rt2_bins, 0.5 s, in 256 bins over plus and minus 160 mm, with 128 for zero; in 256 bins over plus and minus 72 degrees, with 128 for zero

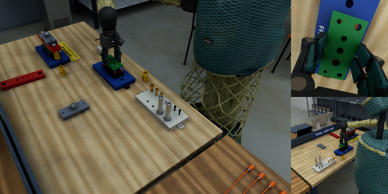R 577 -292 920, 0 0 -100, 100 -8 0, 56. Base. Camera 1162 623 1632, -50 -56 -67, -75 66 1

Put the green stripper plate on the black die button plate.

0 126 127 125 128 128 128 150 128 128 128
